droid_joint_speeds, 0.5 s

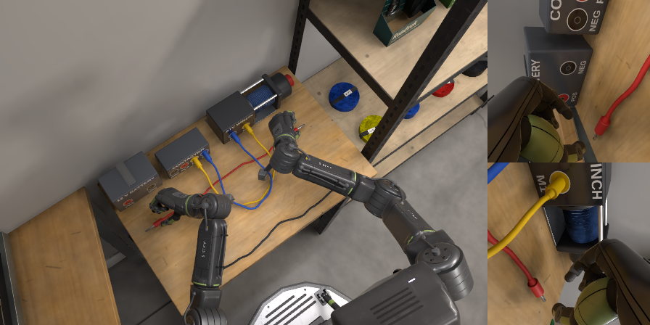R joints 40 20 -41 86 -14 -91 14, 587 -276 60, 0 -70 -72, 100 0 0, 18, tips 15 24 124, 15 71 125, 6 43 74, -10 40 66, -21 39 59. L joints 41 9 -43 81 -22 -94 15, 586 198 61, 1 71 -71, -100 1 0, 19, tips 15 -23 124, 15 -71 125, 6 -43 74, -10 -40 66, -21 -39 59. Torso joints 467. Base. Camera 175 210 1408, 28 -21 -94, -58 -81 1

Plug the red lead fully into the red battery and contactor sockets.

[-0.02, 0.01, 0.00, -0.03, -0.01, 0.05, 0.02, 0.90, 0.001, 0.020, -0.004, 0.003, -0.018, -0.004, 0.000, 0.000, -0.002, 0.000, 0.000, 0.000, 0.000, 0.000, 0.000, -0.03, 0.01, 0.00, -0.02, -0.01, 0.04, 0.02, 0.91, 0.001, -0.021, -0.005, 0.002, 0.020, -0.005, 0.000, 0.000, -0.002, 0.000, 0.000, -0.002, 0.000, 0.000, 0.000, 0.000, 0.000, 0.000, 0.000]
